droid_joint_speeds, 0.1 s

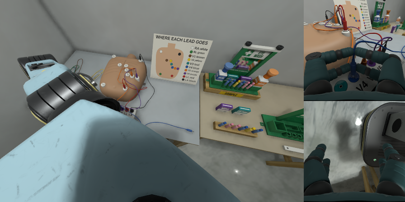R joints -43 7 0 58 -163 18 75, -52 -290 510, -5 0 -100, -5 100 0, 112, tips 19 -66 131, 19 66 131, -19 66 131, -19 -66 131. L joints 2 79 -112 94 78 102 71, 174 410 869, 98 -20 -8, -21 -98 -1, 0, tips 19 7 109, 19 -8 109, -19 -13 109, -19 9 108. Torso joints 759. Base. Head 40 62. Camera 98 43 1440, 36 30 -88, 64 -77 0

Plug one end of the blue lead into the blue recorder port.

[0.00, 0.00, 0.00, 0.01, -0.01, 0.00, 0.00, 0.00, 0.000, 0.000, 0.000, 0.000, 0.000, 0.000, 0.000, 0.000, 0.000, 0.000, 0.000, 0.000, 0.00, 0.00, 0.00, -0.01, 0.00, 0.00, 0.01, 1.00, 0.000, 0.000, 0.000, 0.000, 0.000, 0.000, 0.000, 0.000, 0.000, 0.000, 0.000, 0.000, 0.000, 0.000, 0.000, 0.00, 0.00, 0.00]
